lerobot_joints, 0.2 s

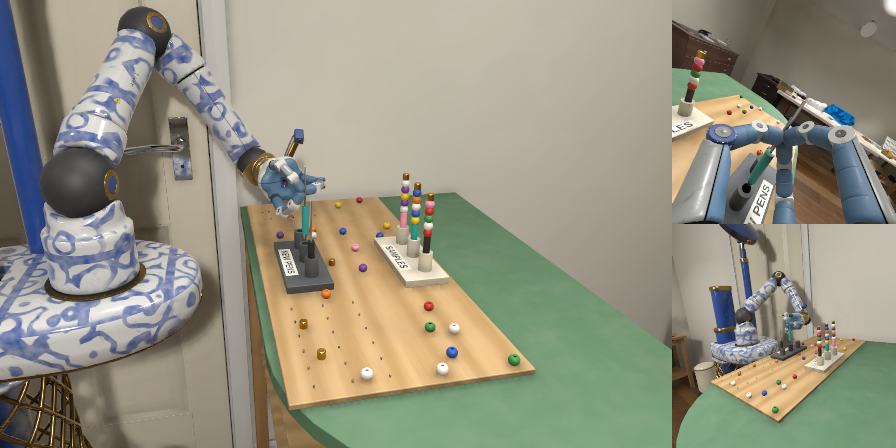R joints -73 46 -41 124 -57 78 -119, 419 -13 155, 26 -96 6, -96 -26 1, 0, tips 0 -9 132, 5 4 132, -7 4 132. Torso joints 488. Base. Camera 275 -876 446, 21 90 -37, 97 -22 1
{"j1.pos": -72.7, "j2.pos": 45.5, "j3.pos": -40.7, "j4.pos": 124.3, "j5.pos": -56.9, "j6.pos": 77.7, "j7.pos": -119.4, "grip.pos": 0, "thumb_x.pos": 0.0, "thumb_y.pos": -9.1, "thumb_z.pos": 132.1, "index_x.pos": 5.5, "index_y.pos": 3.8, "index_z.pos": 132.4, "middle_x.pos": -6.7, "middle_y.pos": 4.3, "middle_z.pos": 132.0, "t1.pos": 487.8, "forward.pos": 0.0, "left.pos": 0.0, "turn_left.pos": 0.0}

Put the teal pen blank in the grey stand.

{"j1.pos": -71.7, "j2.pos": 48.7, "j3.pos": -39.2, "j4.pos": 123.8, "j5.pos": -56.0, "j6.pos": 76.8, "j7.pos": -117.8, "grip.pos": 0, "thumb_x.pos": 0.0, "thumb_y.pos": -5.8, "thumb_z.pos": 130.2, "index_x.pos": 0.5, "index_y.pos": 0.6, "index_z.pos": 128.8, "middle_x.pos": -2.8, "middle_y.pos": 2.0, "middle_z.pos": 128.7, "t1.pos": 488.7, "forward.pos": 0.0, "left.pos": -0.1, "turn_left.pos": 0.0}
